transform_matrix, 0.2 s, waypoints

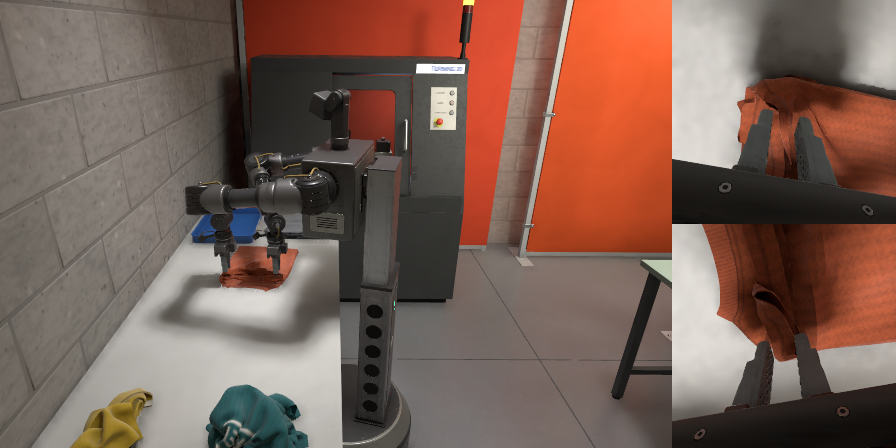R 300 14 65, 0 1 -100, 15 -99 -1, 22. L 499 56 66, 0 1 -100, 16 -99 -1, 22. Base. Camera -326 1499 934, 23 -89 -39, -97 -25 1
right matrix: 0.988 0.152 0.002 0.300 0.152 -0.988 0.007 0.014 0.003 -0.007 -1.000 0.065; gripper: 0.022
left matrix: 0.987 0.159 -0.001 0.499 0.159 -0.987 0.006 0.056 -0.001 -0.006 -1.000 0.066; gripper: 0.022
base: 0.000 0.000 0.000

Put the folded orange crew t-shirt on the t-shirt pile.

right matrix: 0.988 0.152 0.008 0.298 0.152 -0.988 -0.023 0.017 0.005 0.024 -1.000 0.064; gripper: 0.052
left matrix: 0.987 0.159 0.005 0.499 0.159 -0.987 -0.024 0.061 0.001 0.025 -1.000 0.064; gripper: 0.052
